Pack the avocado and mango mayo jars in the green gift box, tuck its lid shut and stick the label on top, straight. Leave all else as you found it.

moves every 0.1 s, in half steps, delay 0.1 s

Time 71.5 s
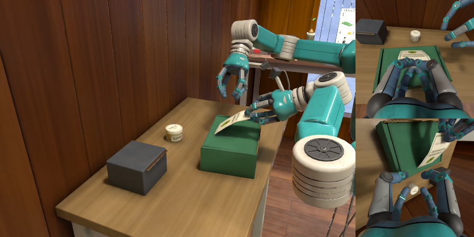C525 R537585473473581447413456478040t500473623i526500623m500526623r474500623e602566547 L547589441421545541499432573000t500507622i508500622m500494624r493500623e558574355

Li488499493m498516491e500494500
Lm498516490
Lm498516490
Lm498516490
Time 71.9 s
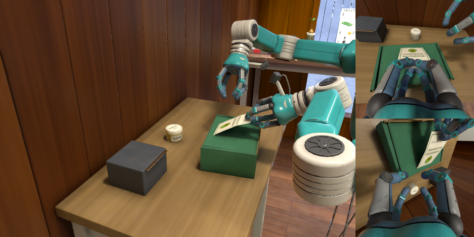C525 R537585473473581447413456478040t500473623i526500623m500526623r474500623e602566547 L547590441421546541499432573000t500507622i508500622m500494624r493500623e558573355

Lt499492495m498516490
Lt499492495m498516490
L502496499t499492495m498516490
Lt499492495m498516490
Lt499492495m498516490
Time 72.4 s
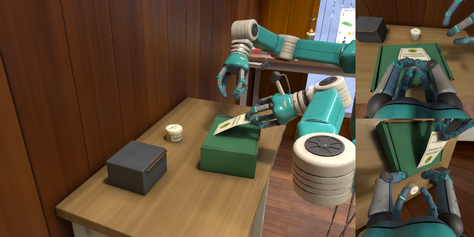C525 R537585473473581447413456478040t500473623i526500623m500526623r474500623e602566547 L547590441421546541499432573000t500507622i508500622m500494624r493500623e558573355

Lt499492495m498516490
Lt499492495i488499493m498516490
R498500487499500496500 L500502500t499492495i488499493m498516490
R490502465495500486500 L498510501501498502500t499492495i488499493m498516490e501496504
R480506438494500477500 L497516502502494503500t499492495i488499493m498516490e499496506
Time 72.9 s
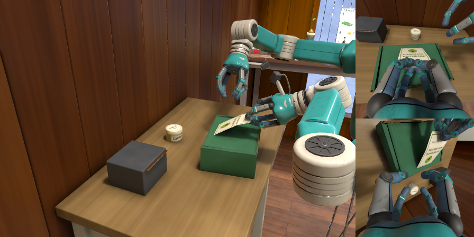C525 R537585471475581447412459478040t500473623i526500623m500526623r474500623e600566544 L547591441421546541499432573000t500507622i508500622m500494624r493500623e558573355

R475512417491500470500 L497518502503494505500t499492495i488499493m497516490e501492512
R474518411491502470500 L500516503500496500500t499492495i488499493m497516490e499494506
R477526419492502479500 L501510502498498494500t499492495i488499493m497516490e499488506
R481530435496500488500 L503506500497500490500t499492495i488499493m497516490e498482501
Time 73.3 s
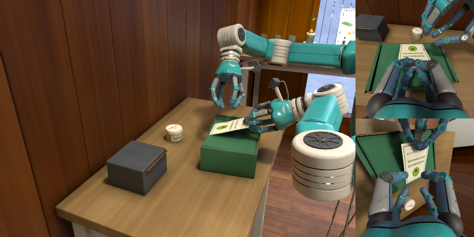C525 R532588456490581442405475480040t500473623i526500623m500526623r474500623e589567532 L546594442419544538497431572000t500507622i508500622m500494624r493500623e558572356

R487534450 L503502500496500488500t499492496i488499493m497516490
R491532467 L502498499497500490500t499492496m497516490e499484498
R497528482 Lt499492495m497516490
R501522494 L503498500499500498500t499492495m497516490
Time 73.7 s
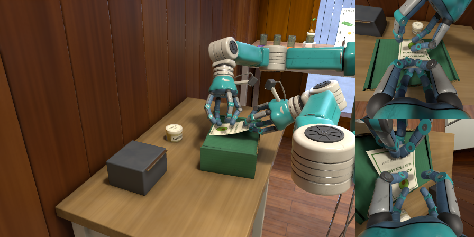C525 R529596444495580441404480480040t500473623i526500623m500526623r474500623e584571522 L546595442422551537491433574000t500507622i508500622m500494624r493500623e557568356

R502520499 Lt499492495m497516490
R503514500 Lt499492495m497516490
R502512499r496500502 L502496499m497516490
Rt500498501r494500503 Lt499492496m497516490
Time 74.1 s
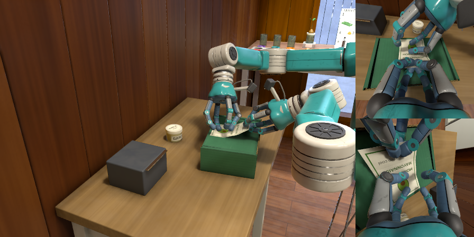C525 R528599444494580441404479481038t500475622i526500623m500526623r478500621e584573522 L546596442423552537491434574000t500507622i508500622m500494624r493500622e557568356

Rt500497501r492500503 Lm497516490
Lt499492496m497516490
Rt500496501r490500504 Lt500496497i494500497m498508495r507500496
Rr489500504 Lt500500499i499500500m500501500r501500500
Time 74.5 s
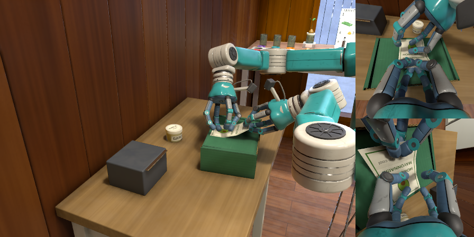C525 R528599444494580441404479481038t500475622i526500623m500526623r479500621e584572522 L546596442423552537491433574000t500507623i508500622m500494624r493500623e557568356

Rr488500504 Lt500502500i501500500m500499500r499500500
Rt500495502r486500505 Lt500503500i503500500m500497500r498500500
Rr485500505 Lt500504499i504500499m500496499r497500499
Rr484500505 Lt500507500i506500500m500490499r494500500
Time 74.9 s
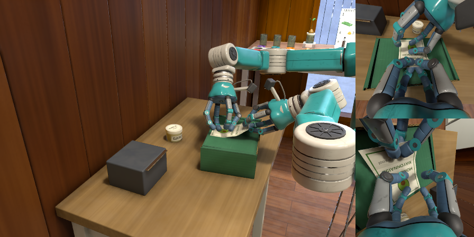C525 R528599444494580441404479481039t500474623i526500623m500526623r479500621e584572522 L546596442423551537491433574004t500510623i510500623m500492624r491500623e557568356

Rr483500505 Lt500505500m500490499r494500500
Rt500496501r482500505 Lt500503501m500490499r493500500
Rr481500505 Lr495500500
Rr480500505 Lm500499500r496500500
